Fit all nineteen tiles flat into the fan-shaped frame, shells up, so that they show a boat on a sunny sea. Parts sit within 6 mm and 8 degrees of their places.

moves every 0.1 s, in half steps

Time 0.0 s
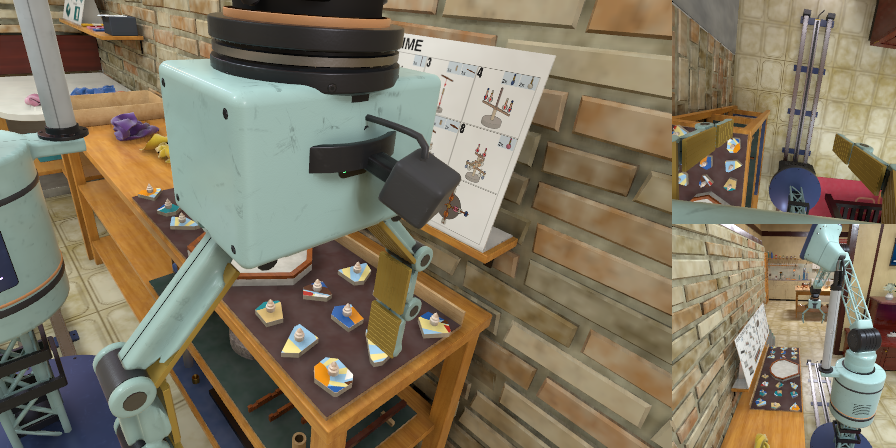C529 R493567303500600500423500436176e419406354

hold
hold
R500500500e498504502
Re494506504
R500498500e492510506
Re490514508
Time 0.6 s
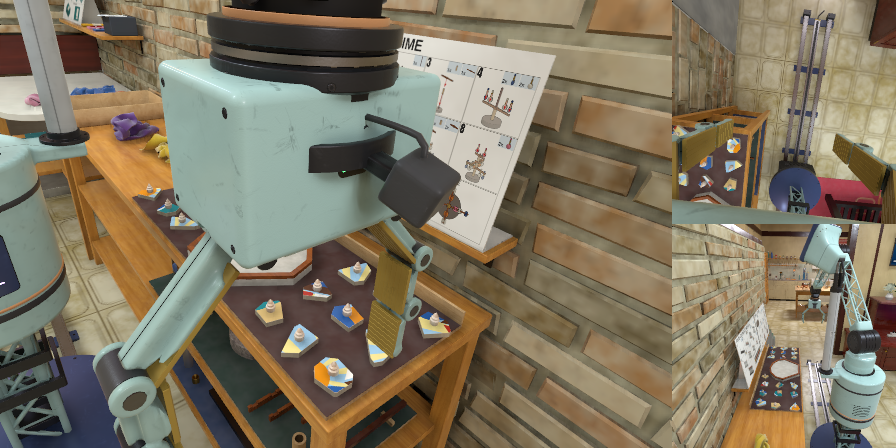C529 R493567303500600500423500436176e418407355

Re488516508
Re488520510
Re486522509
Re486526509
Re486526509
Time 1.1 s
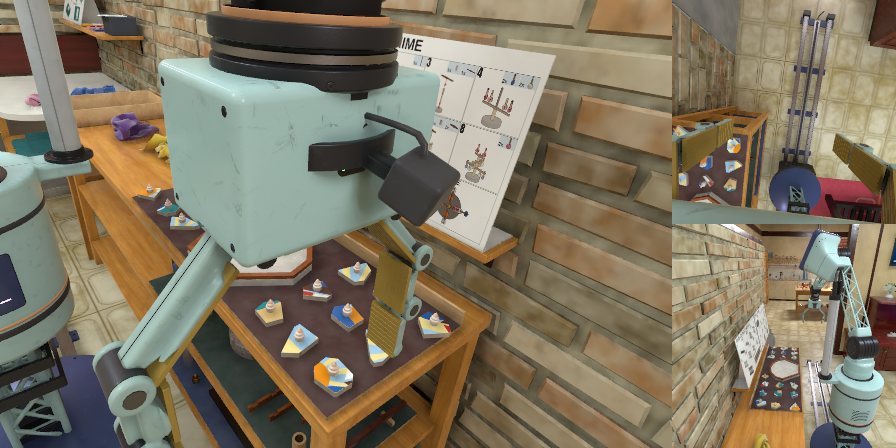C529 R493567303500600500423500436176e415413358

Re486526509
Re486526509
Re488528510
Re488530510
Re488528508
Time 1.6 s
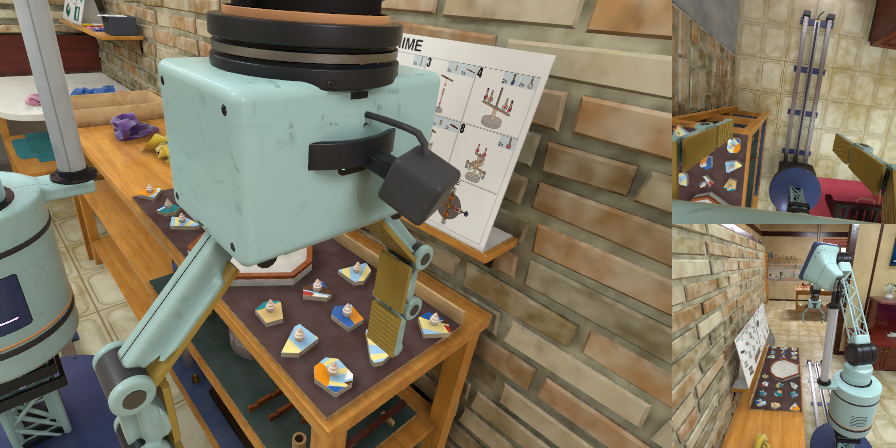C529 R493567303500600500423500436176e411420360

Re490526508
R500502500e492522506
Re494520504
hold
R500502500e498510502
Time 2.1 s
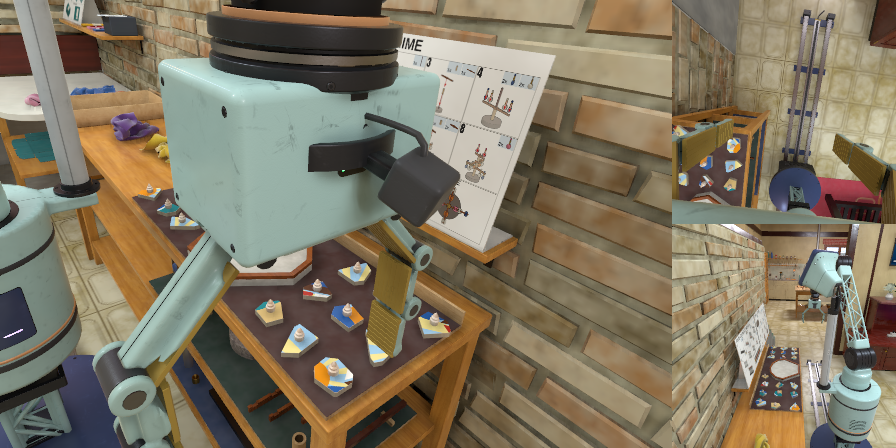C529 R493567303500600500423500436176e408425362

hold
hold
hold
hold
hold
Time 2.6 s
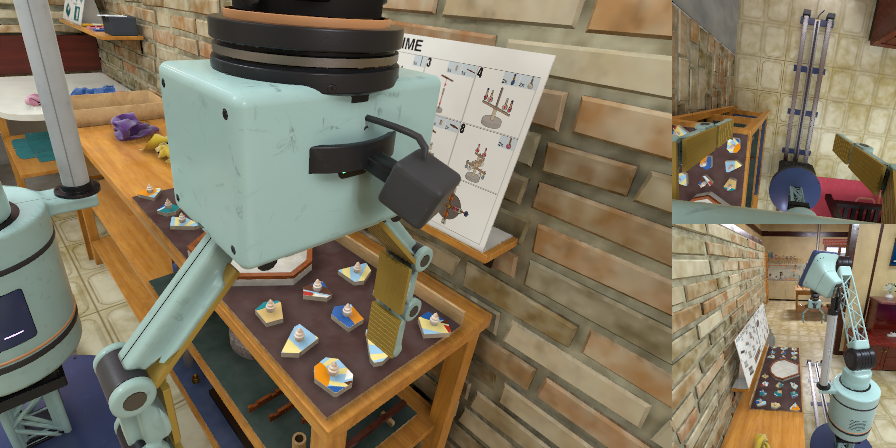C529 R493567303500600500423500436176e408426362

R499500516500498500460
R497500538500496500460
R493500568500492500460
R492500590500488500460
R492500610500486500460
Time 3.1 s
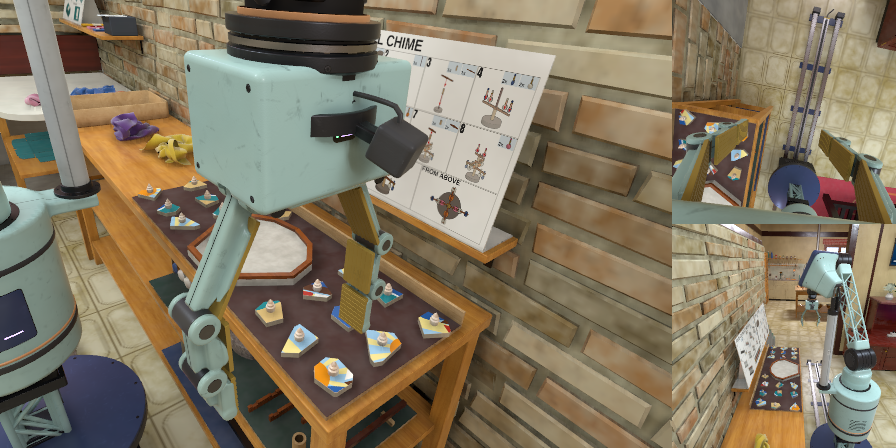C529 R492567320500600499428500431127e406422370

R489498620500484500460
R489498624502482502460
R489500624504480502460
R489500624504480502460
R489500624504482500460
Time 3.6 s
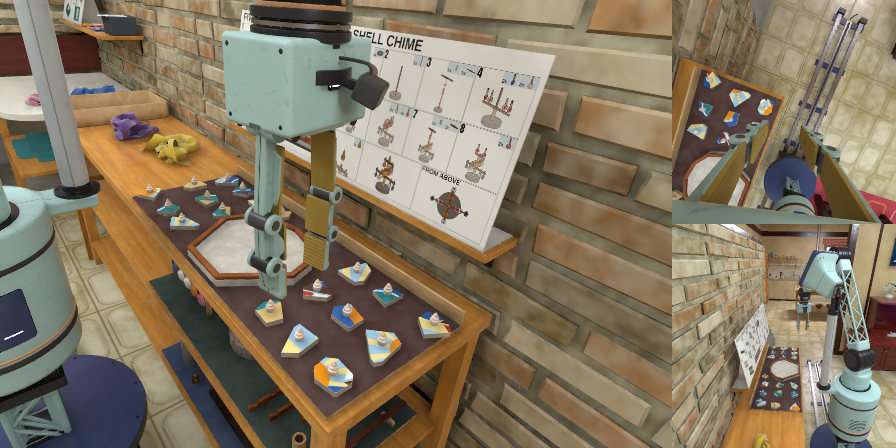C529 R489567351500600498440499420062e400414388

R489502624504482500465
R489504622506482502500
R489508624506482502500
R489512620506482500500
R490516606506484500500
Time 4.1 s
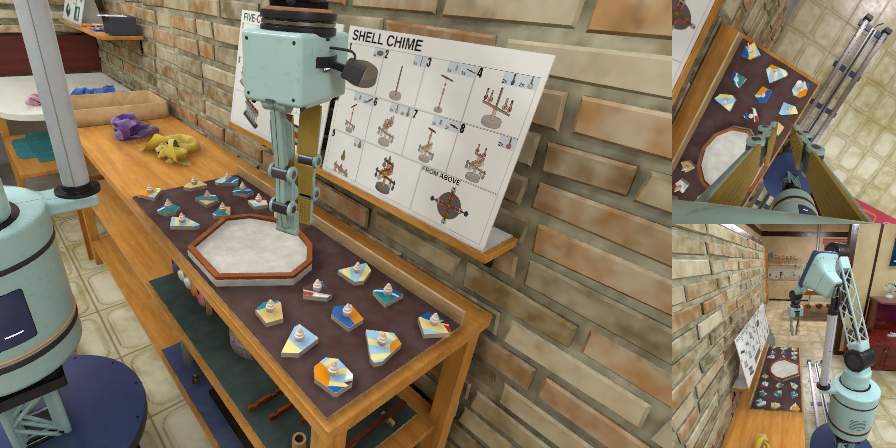C529 R486569384501600498454498411027e396410404

R493520586506486502500
R498522556506490502500
R499520532504494500500
R500516512
R500510504
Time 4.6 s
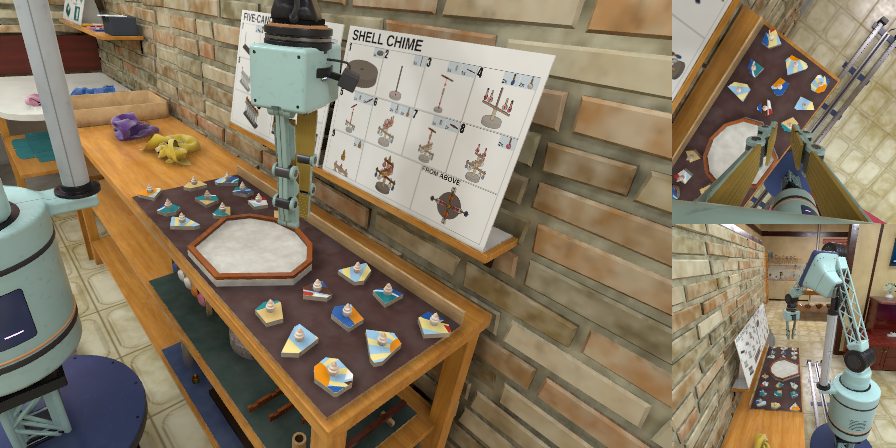C529 R485575399500600499462499408027e398410409

R500504500504500500500
R500502500
hold
hold
hold
R502500498
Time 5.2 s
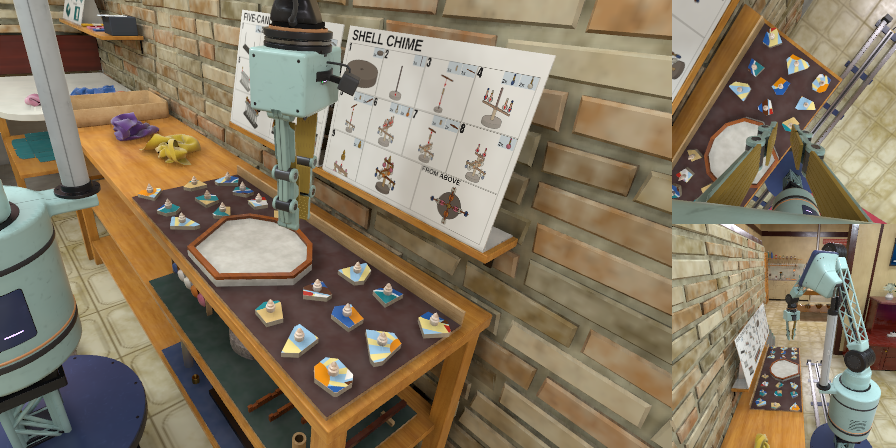C529 R485575398500600500462500408027e399410409

R502500494 B499500501
R500500490 B498500503
R500498488500502500500 B497500504
R503500484 B497500505
R505500482500502500500 B496500506
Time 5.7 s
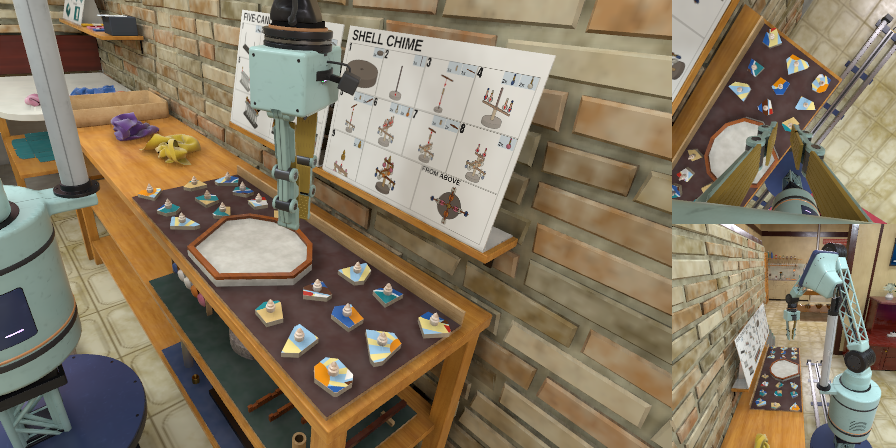C529 R485575398500600500462500408027e399411409

R505500478 B496500507
R503500474498504500500 B495500507
R504502470 B494500508
R504500470500504500500 B493500510
R505500464500504500500 B492500511
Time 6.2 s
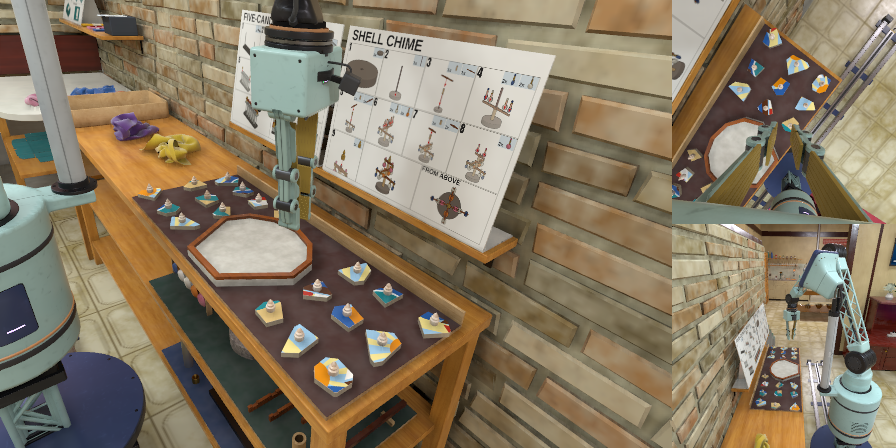C529 R485575398500600500462500407027e398411410

R505500460500504500500 B492501511
R506500458498506500500 B492501512
R506500454498506500500 B491500513
R503500452498506500500 B490500514
R506500450498506500500 B489501515
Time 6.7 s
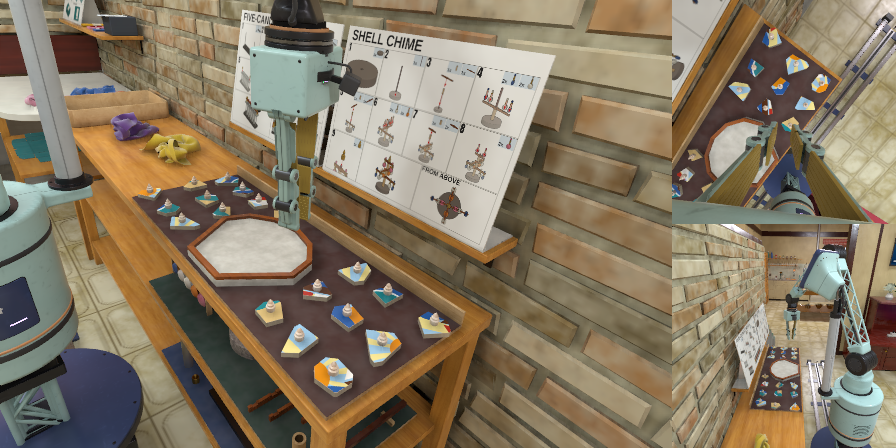C529 R485575398500600501462500408027e397413412

R507500446498506500500 B489501516
R508500445498506500500 B488501517
R505500440500506500500 B488502517
R506502438498508500500 B487502518
R506502432498508500500 B487501519
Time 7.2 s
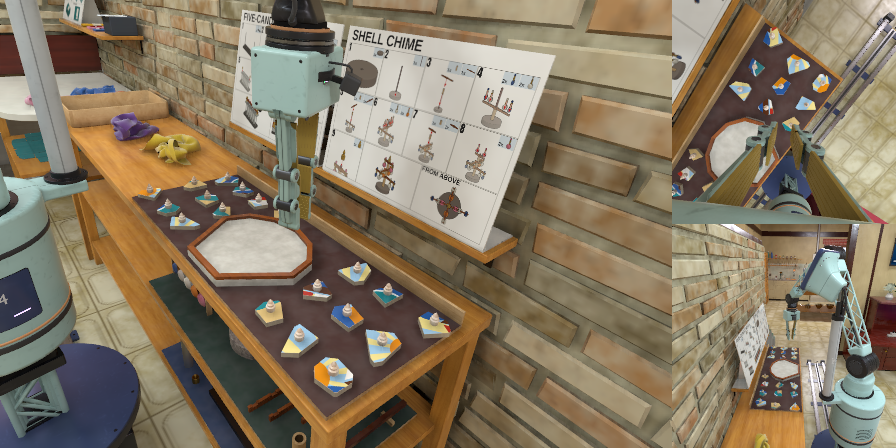C529 R485575398499600501462500408027e397415415

R507500434498508500500 B486502519
R507500430498508498500 B486503520
R508500430498508498500 B485502520
R506500423498508500500 B485503521
R505500425498508499500 B485504521
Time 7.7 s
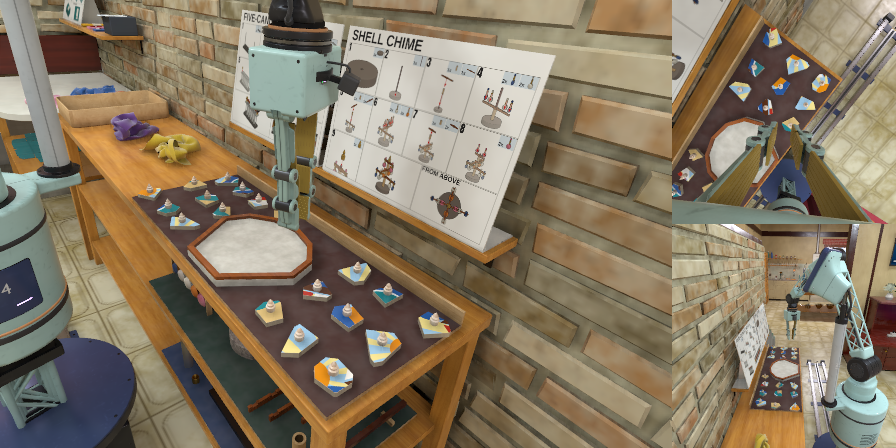C529 R485575398500600501462501408027e395417418

R506502425498508499500 B485503522
R503498420498508499500 B484504522
R506502420498510499500 B484505522
R504500417496510499500 B484504523
R505500415496508499500 B484504523
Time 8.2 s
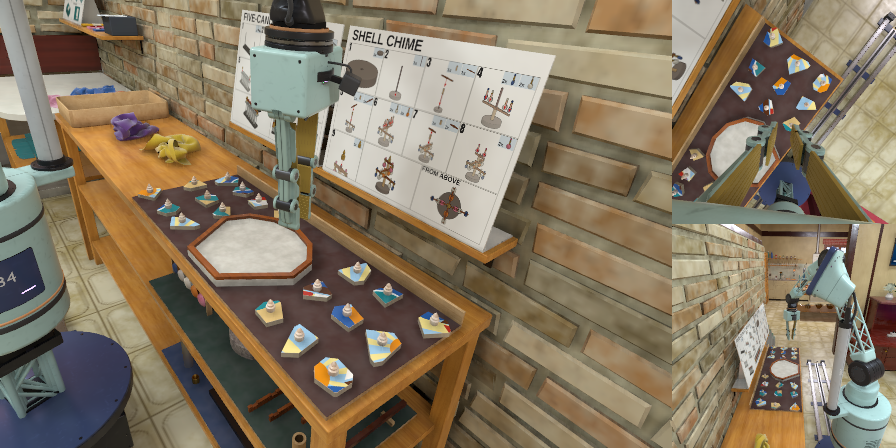C529 R485575398500600501462501408027e394420421

R504500416498508499500 B484506523
R503500415497510501500 B484506523
R504500413498510499500 B483505523
R503502414498510499500 B483506523
R502502413498508499500 B484507524
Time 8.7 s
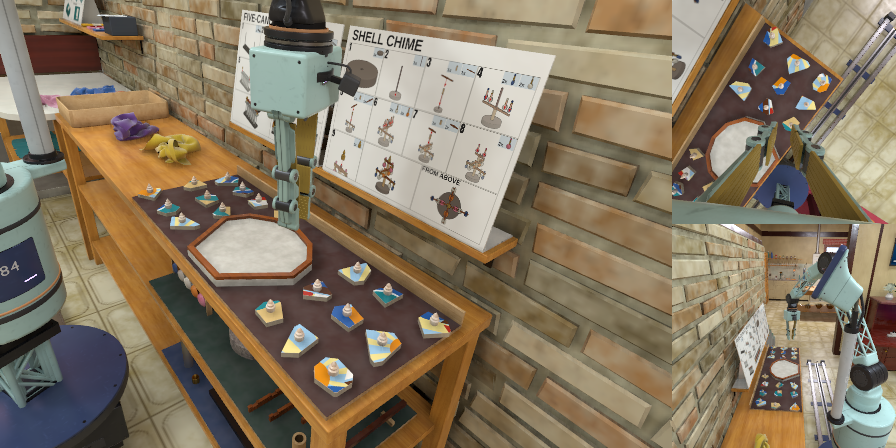C529 R485575398500600501462501408027e392423425

R503500415496508498500 B484507524
R500500411496510498500 B485507523
R501500412498510499500 B485507523
R500502411497510501500 B485507523
R498498414497508501500 B485508523
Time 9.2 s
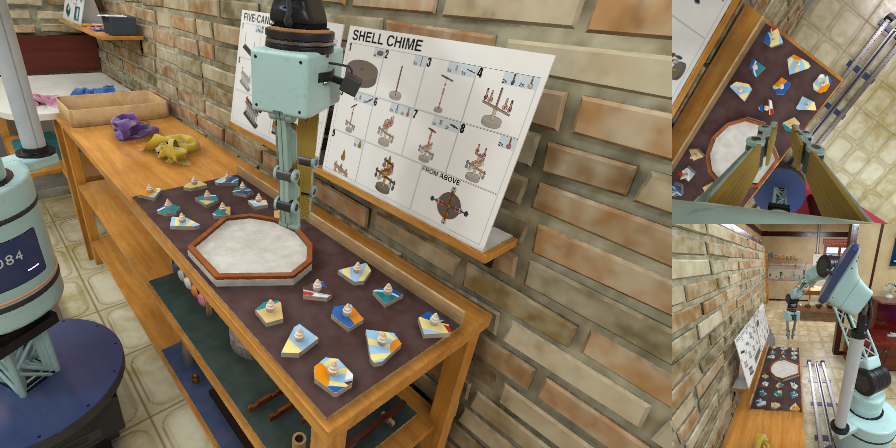C529 R485575398499600501462501407027e391427429

R501500417497508498500 B485508522
R499502417498510499500 B486508522
R498500418498508499500 B487508521
R499502418497508501500 B487508521
R496500417498508499500 B487508521
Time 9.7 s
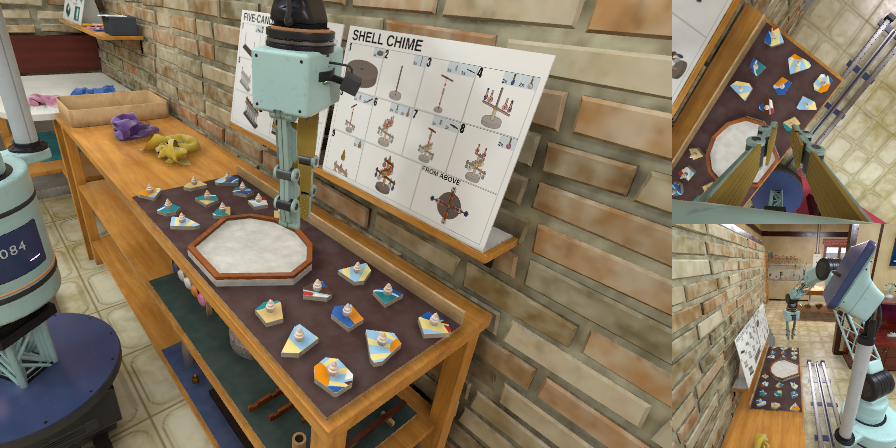C529 R485575399499600501463501407027e390431432

R498502423498508499500 B487508521
R495500422497508498500 B488508520
R497500428498508499500 B489508519
R496500428497508500500 B489508518
R498502429497508500500 B489507518
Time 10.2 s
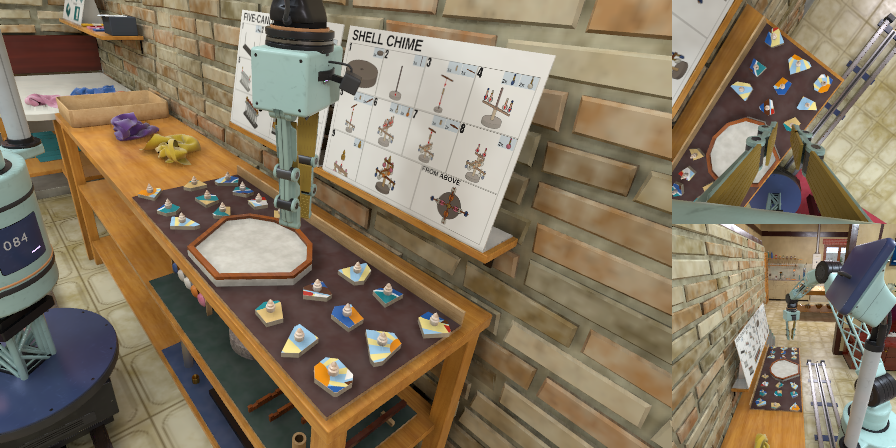C529 R485575399500600501462501407027e388435435

R495500434498506499500 B490507517
R496500436498506499500 B491508516
R496500441498506499500 B492507516
R497500441497506500500 B492506515
R498502443497506500500 B493506514
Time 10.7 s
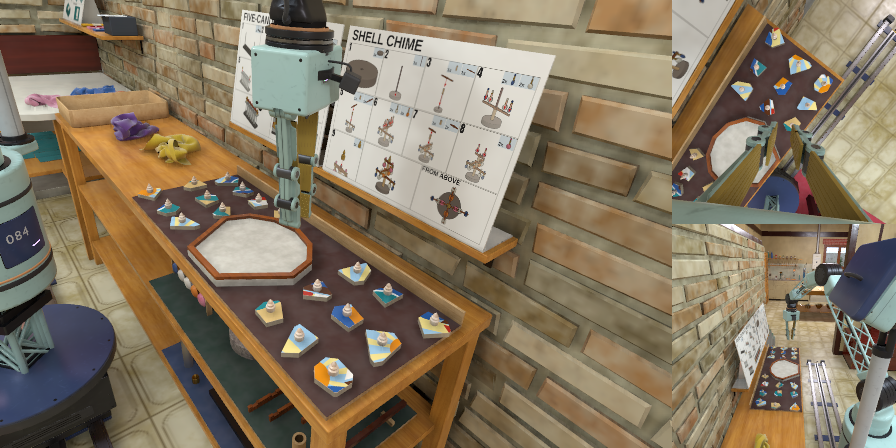C529 R485575399500600500463500407027e387438438

R499502449500506500500 B493506513
R498500453500504500500 B493506512
R494500455499504499500 B494506511
R497500460499504499500 B495505511
R496498462499504499500 B495504510
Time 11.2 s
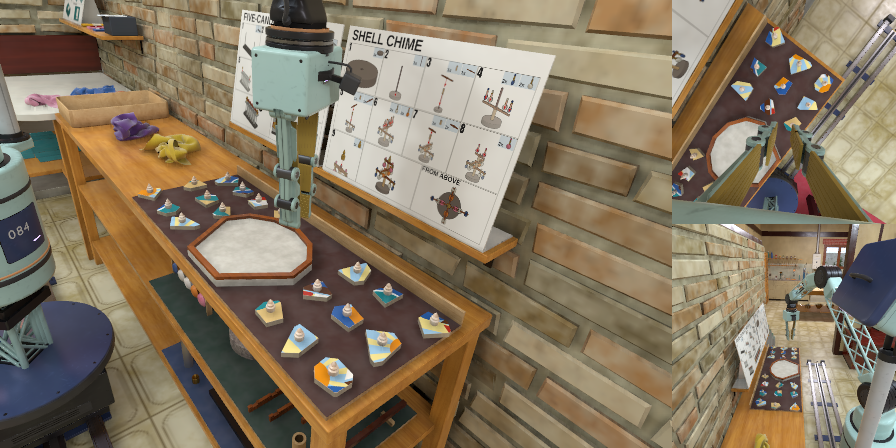C529 R485575400500600500463500407027e386441440

R498502466 B496504508
R498500469500502500500 B496504507
R502502476500504500500 B496503507
R498500477 B498503506
R499500484 B498502505
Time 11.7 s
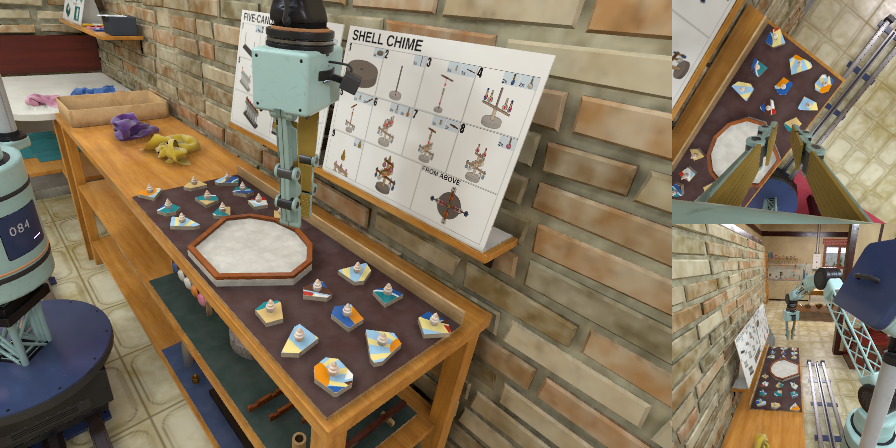C529 R486575400500600501463501407027e386443441

R498500486 B498501503
R496498490 B499501502
R500500497500502500500
R499500496
hold
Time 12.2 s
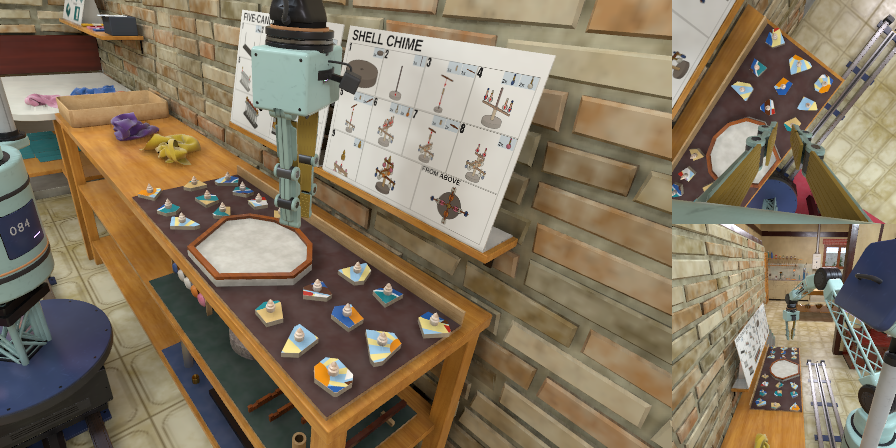C529 R485575400500600500463500407027e385443441

hold
hold
R500500500
E488496
E464489
E432479
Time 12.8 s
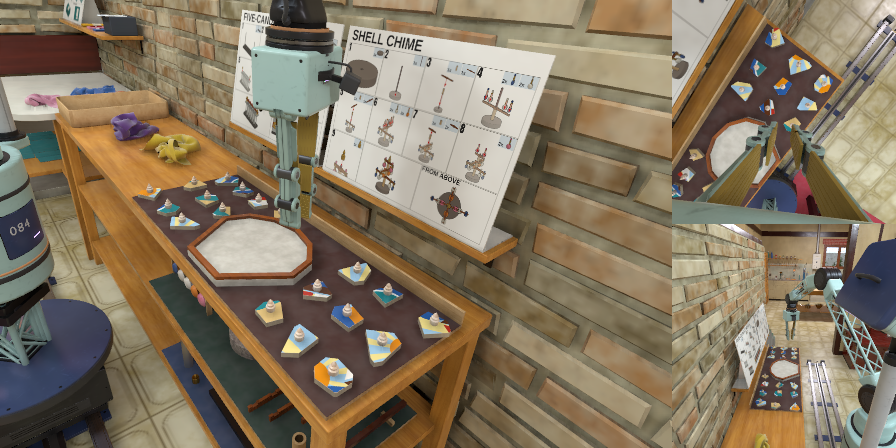C529 R485575400500600500463500407027e385443441

E401469
E375461
E358456
E352454
E359456
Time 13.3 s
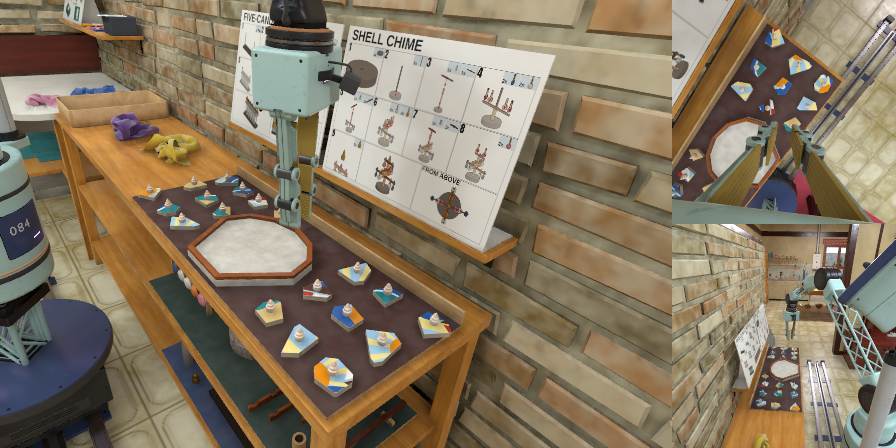C529 R485575400500600500463500407027e385443441

E377462
E404470
E438481
hold
hold
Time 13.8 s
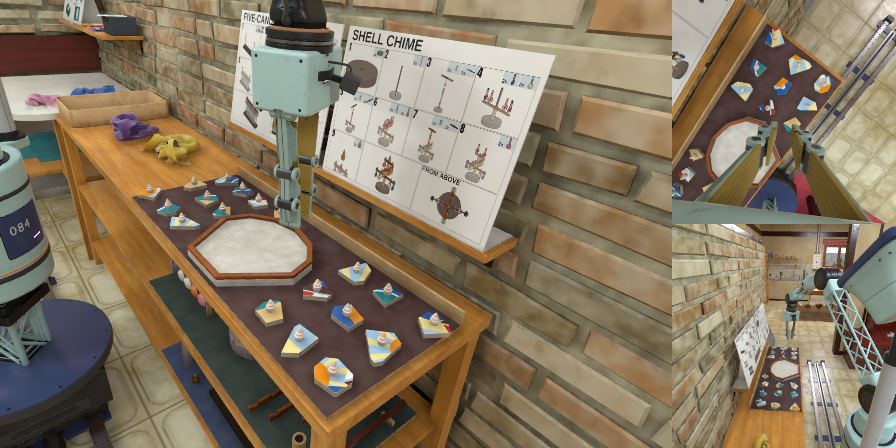C529 R485575400500600500463500407027e385443441

hold
hold
hold
hold
R502500484
R507500463500498500500
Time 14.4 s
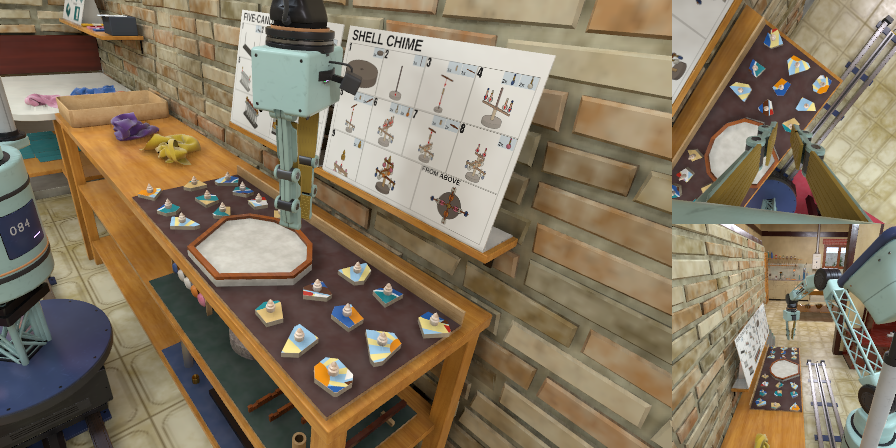C529 R486575397500600500463500407027e386443440

R511504440
R515510429500496500500
R514534432500496500500
R511560446499496498500
R508592460
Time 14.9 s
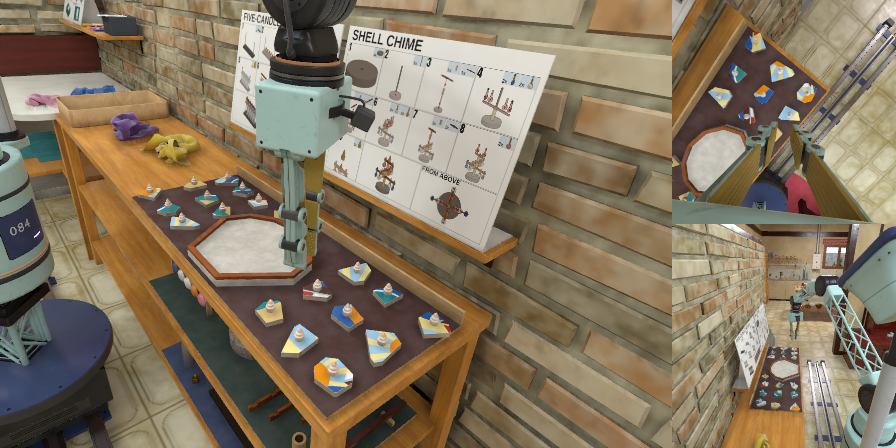C529 R489584381500600502466501406027e391454430

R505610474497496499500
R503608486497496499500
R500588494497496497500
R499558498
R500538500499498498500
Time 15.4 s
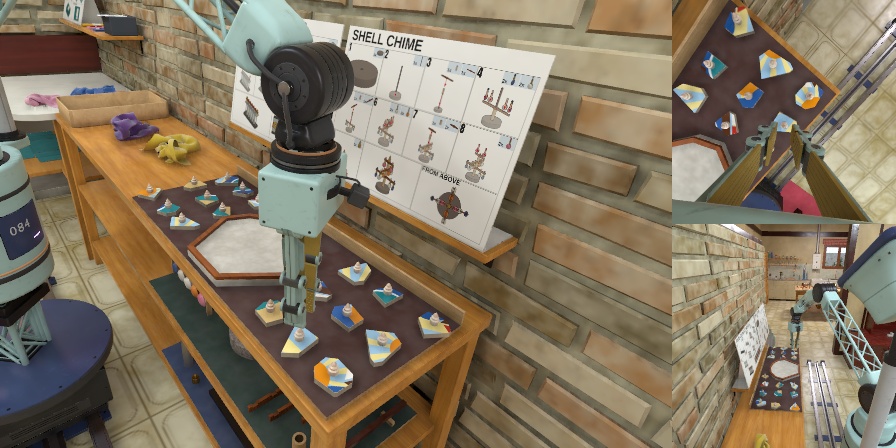C529 R489608378500600501469501405027e398465424

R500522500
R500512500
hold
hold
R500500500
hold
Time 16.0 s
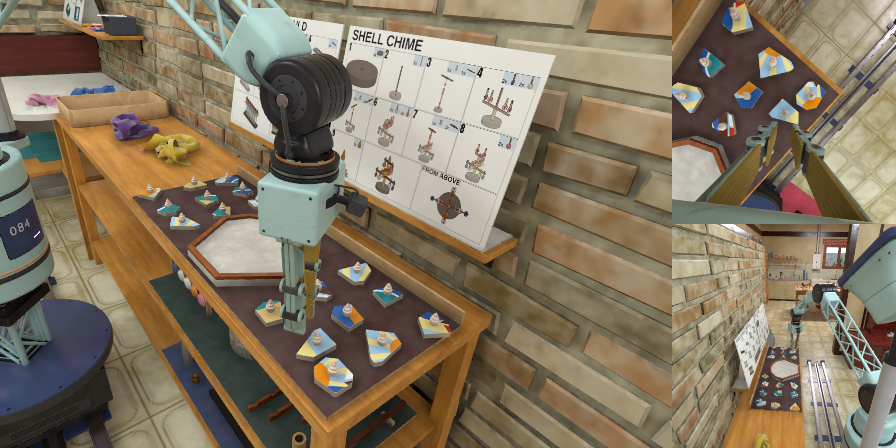C529 R489610378500600501469501405027e399466424

R502500499
R514500497500492500500
R528500493498486501500
R532502494498482501500
R526502496499482498500
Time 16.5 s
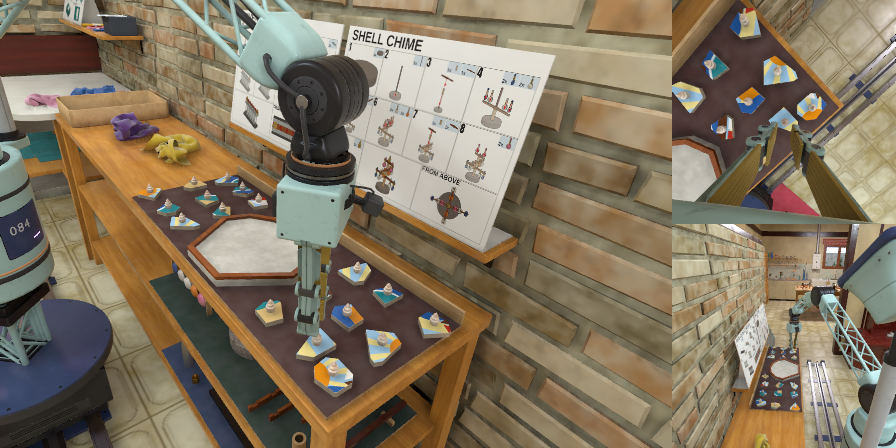C529 R495610377499600500480500402027e401470424

R517500495499490498500
R510498498
R506500500
hold
hold
hold
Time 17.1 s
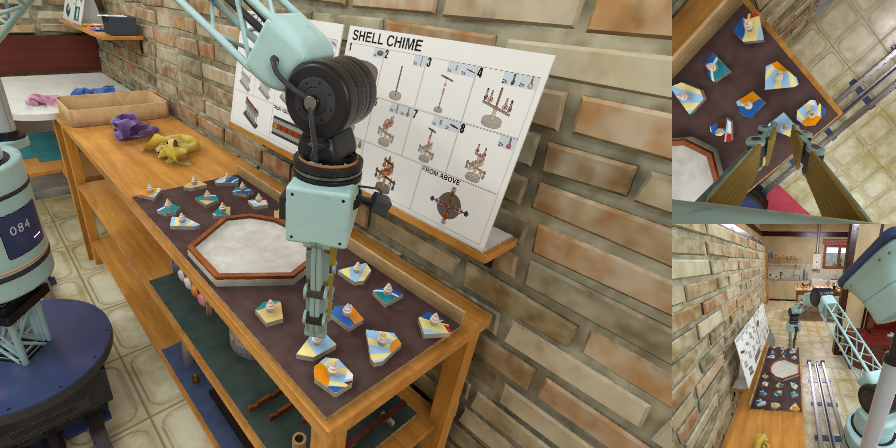C529 R497610376500600500482500402027e403472423

R500510500
R500522500
R500530500
R500530500
R500526500
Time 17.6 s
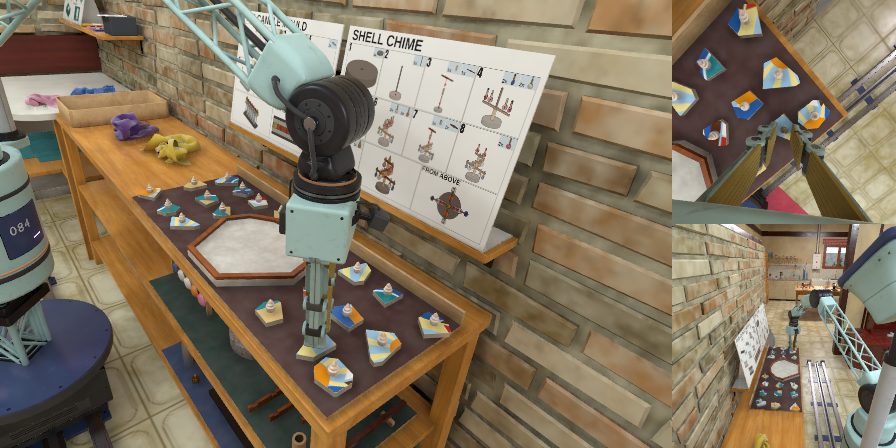C529 R497616376500600500482500402027e404475423

R500520500
R500512500
R500508500
hold
hold
hold
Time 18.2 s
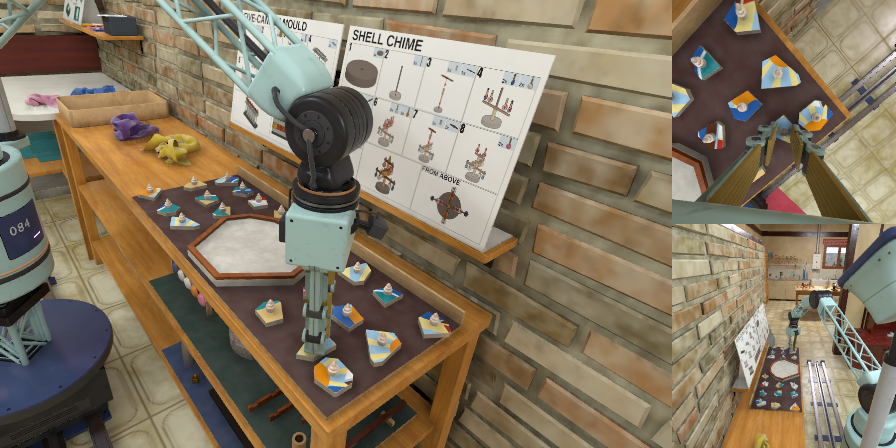C529 R497619376500600500482500402027e405477422

R500500500500500500473
hold
hold
hold
hold
hold
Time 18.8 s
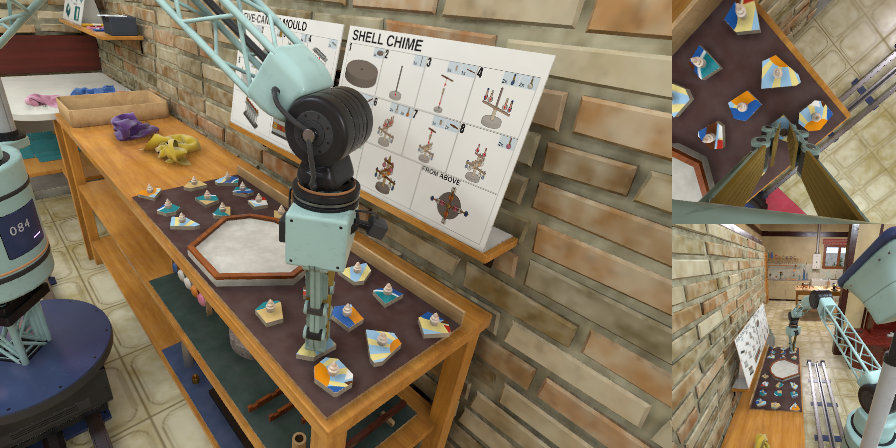C529 R497619376500600500482500402016e405477422

R500492500
R500476500
R500456504500502500500
R497442510500504500500
R495442519501512502500
